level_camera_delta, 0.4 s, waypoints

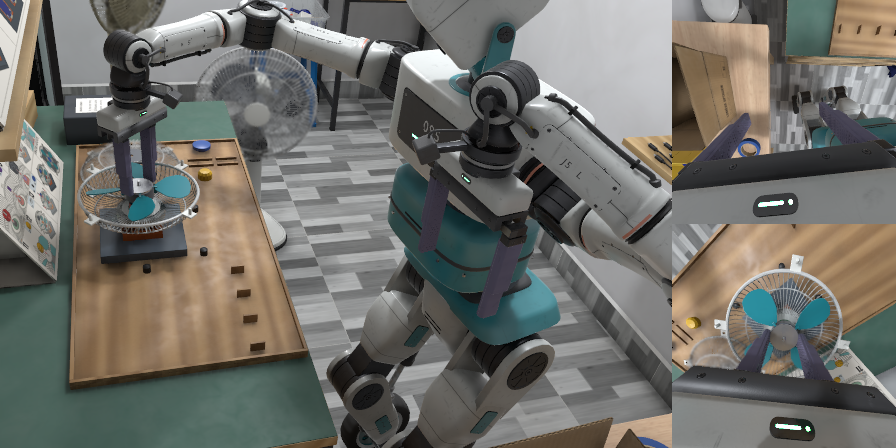R -301 726 1104, 0 100 1, -48 1 -88, 51. L 218 558 696, 0 100 0, -45 0 89, 128. Base. Camera 865, 6 58 81, 99 -10 0

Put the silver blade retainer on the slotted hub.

R500500500499501501511 L500500500 B500500500
